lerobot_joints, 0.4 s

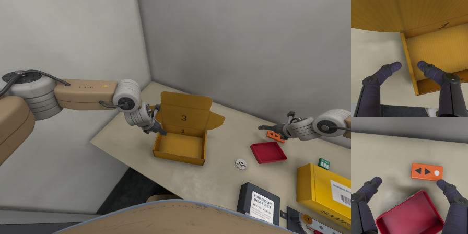R joints 80 63 -119 90 -30 -29 -135, 452 -513 77, 47 -23 -85, -42 -91 1, 105, tips 0 -61 146, 0 60 146. L joints 82 13 -102 94 -65 -25 -125, 426 88 122, 30 -12 -95, -38 -92 0, 29, tips 0 23 146, 0 -23 146. Torso joints 599. Base. Head 0 52. Camera 93 -2 662, 62 0 -79, 0 -100 0
{"right_j1.pos": 79.8, "right_j2.pos": 63.0, "right_j3.pos": -119.1, "right_j4.pos": 90.0, "right_j5.pos": -30.0, "right_j6.pos": -29.1, "right_j7.pos": -135.0, "right_grip.pos": 83, "right_thumb_x.pos": 0.0, "right_thumb_y.pos": -61.1, "right_thumb_z.pos": 146.2, "right_index_x.pos": 0.0, "right_index_y.pos": 60.4, "right_index_z.pos": 146.4, "left_j1.pos": 82.2, "left_j2.pos": 13.3, "left_j3.pos": -102.5, "left_j4.pos": 93.9, "left_j5.pos": -65.2, "left_j6.pos": -25.0, "left_j7.pos": -125.3, "left_grip.pos": 23, "left_thumb_x.pos": 0.0, "left_thumb_y.pos": 23.0, "left_thumb_z.pos": 145.6, "left_index_x.pos": 0.0, "left_index_y.pos": -23.0, "left_index_z.pos": 146.3, "t1.pos": 599.2, "forward.pos": 0.0, "left.pos": 0.0, "turn_left.pos": 0.0, "pan.pos": 0.1, "tilt.pos": 51.6}

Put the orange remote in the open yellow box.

{"right_j1.pos": 74.0, "right_j2.pos": 61.7, "right_j3.pos": -119.4, "right_j4.pos": 76.3, "right_j5.pos": -21.3, "right_j6.pos": -22.6, "right_j7.pos": -137.3, "right_grip.pos": 83, "right_thumb_x.pos": 0.0, "right_thumb_y.pos": -61.2, "right_thumb_z.pos": 146.1, "right_index_x.pos": 0.0, "right_index_y.pos": 60.8, "right_index_z.pos": 147.0, "left_j1.pos": 82.2, "left_j2.pos": 13.3, "left_j3.pos": -102.5, "left_j4.pos": 94.0, "left_j5.pos": -65.2, "left_j6.pos": -25.0, "left_j7.pos": -125.3, "left_grip.pos": 24, "left_thumb_x.pos": 0.0, "left_thumb_y.pos": 23.1, "left_thumb_z.pos": 145.6, "left_index_x.pos": 0.0, "left_index_y.pos": -22.9, "left_index_z.pos": 146.3, "t1.pos": 599.2, "forward.pos": 0.0, "left.pos": 0.0, "turn_left.pos": 0.0, "pan.pos": 0.1, "tilt.pos": 51.6}
